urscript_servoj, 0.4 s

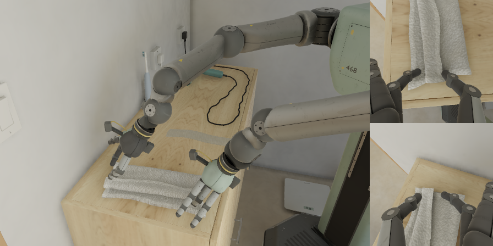R joints 88 16 -100 44 -55 -22 -135, 844 -248 70, 57 -21 -80, -35 -94 0, 39, tips 0 -29 145, 23 103 129, 0 28 147, -23 101 130. L joints 99 10 -122 80 -33 3 -156, 656 -70 32, 30 -40 -87, -78 -62 1, 42, tips 0 31 145, 23 -103 129, 0 -29 147, -23 -103 129. Torso joints 734. Camera 980 452 655, -40 -75 -53, -88 48 0
servoj([1.5296, 0.2876, -1.7466, 0.7609, -0.9621, -0.3755, -2.3614]) # right
rq_move(175) # right
set_thumb([0.000, -0.029, 0.145]) # right
set_index([0.023, 0.103, 0.129]) # right
set_middle([0.000, 0.028, 0.147]) # right
set_ring([-0.023, 0.101, 0.130]) # right
servoj([1.7250, 0.1663, -2.1242, 1.3930, -0.5805, 0.0509, -2.7219]) # left
rq_move(170) # left
set_thumb([0.000, 0.031, 0.145]) # left
set_index([0.023, -0.103, 0.129]) # left
set_middle([0.000, -0.029, 0.147]) # left
set_ring([-0.023, -0.103, 0.129]) # left
set_torso([0.734])

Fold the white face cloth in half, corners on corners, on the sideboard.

servoj([1.6495, 0.5069, -1.7172, 1.0026, -1.0650, -0.2553, -2.4781]) # right
rq_move(174) # right
set_thumb([0.000, -0.030, 0.145]) # right
set_middle([0.000, 0.029, 0.147]) # right
set_ring([-0.023, 0.103, 0.129]) # right
servoj([1.7174, 0.1873, -2.1454, 1.3147, -0.5593, 0.1202, -2.7819]) # left
rq_move(168) # left
set_middle([0.000, -0.030, 0.147]) # left
